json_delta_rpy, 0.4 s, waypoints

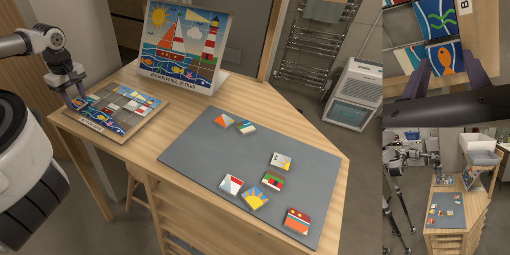R 588 405 43, 1 0 -100, -100 4 -1, 47. Base. Camera 222 -266 539, 62 36 -69, 50 -87 -1

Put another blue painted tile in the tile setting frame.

{"arm": {"position": {"x": 0.6, "y": -2.1, "z": -8.4}, "grip": 0.39}}
